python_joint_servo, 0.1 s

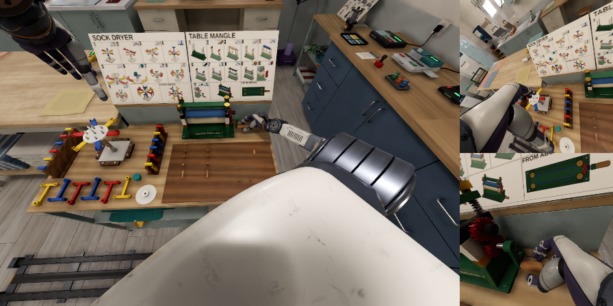R joints -9 50 -5 78 85 -15 24, 527 -485 32, 49 56 -67, 75 -66 0, 34, tips 15 22 125, 24 71 125, 7 72 125, -10 40 66, -22 39 59. L joints 105 18 -78 94 70 -96 73, 563 -5 478, 0 0 -100, -100 0 0, 96, tips 15 12 123, 21 -106 124, 4 -106 125, -13 -107 122, -28 -104 102. Torso joints 820. Base. Head -39 57. Camera 104 -44 691, 42 -34 -84, -63 -78 0
right.servo_j([-0.162, 0.870, -0.079, 1.369, 1.483, -0.263, 0.418])
right.gripper.move(0.034)
right.move_thumb(0.015, 0.022, 0.125)
right.move_index(0.024, 0.071, 0.125)
right.move_middle(0.007, 0.072, 0.125)
right.move_ring(-0.010, 0.040, 0.066)
right.move_little(-0.022, 0.039, 0.059)
left.servo_j([1.835, 0.309, -1.361, 1.644, 1.214, -1.679, 1.278])
left.gripper.move(0.096)
left.move_thumb(0.015, 0.012, 0.123)
left.move_index(0.021, -0.106, 0.124)
left.move_middle(0.004, -0.106, 0.125)
left.move_ring(-0.013, -0.107, 0.122)
left.move_little(-0.028, -0.104, 0.102)
torso.move(0.820)
base.move(0.000, 0.000, 0.000)
head.move(-0.676, 1.000)

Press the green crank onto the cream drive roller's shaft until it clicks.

right.servo_j([-0.162, 0.752, 0.070, 1.367, 1.391, -0.382, 0.361])
right.gripper.move(0.035)
right.move_index(0.023, 0.071, 0.125)
right.move_little(-0.021, 0.039, 0.059)
left.servo_j([1.834, 0.309, -1.362, 1.646, 1.213, -1.678, 1.279])
head.move(-0.678, 0.998)
